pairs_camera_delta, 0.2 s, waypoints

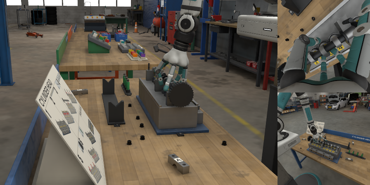R 120 -35 1337, -28 91 31, 95 22 20, 40, tips 0 -28 147, 111 -36 130, 17 23 147, -17 23 146, -107 -35 134. Base. Camera 466, 1 -96 -26

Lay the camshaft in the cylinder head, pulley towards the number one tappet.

position x=+0 y=+0 z=-1 rotation rx=-0.1 ry=-0.1 rz=+0.0 grip=+3 thumb thumb_x=+0 thumb_y=-3 thumb_z=+0 index index_x=+2 index_y=+0 index_z=-2 middle middle_x=+2 middle_y=+2 middle_z=+0 ring ring_x=-1 ring_y=+2 ring_z=+0 little little_x=-7 little_y=-2 little_z=-7 | base forward=+0 left=+0 turn_left=+0.0
